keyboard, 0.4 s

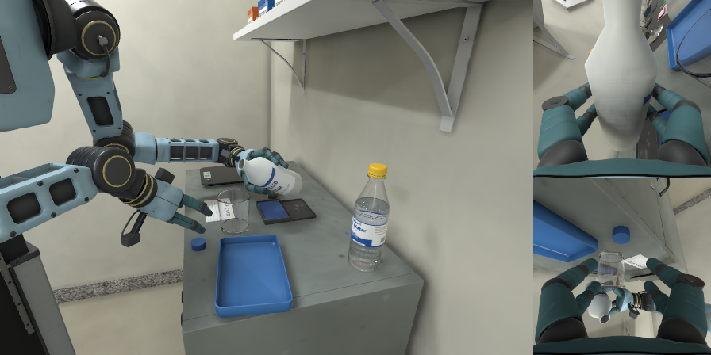R -165 297 517, 33 71 62, -88 0 47, 63, tips 19 -40 130, 19 39 131, -19 40 131, -19 -40 131. L 16 268 663, 63 9 -77, -43 86 -26, 57, tips 19 36 130, 19 -37 131, -19 -39 131, -19 38 131. Camera 387, 0 38 93, 100 0 0

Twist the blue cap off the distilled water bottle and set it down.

R> a1 L> x15
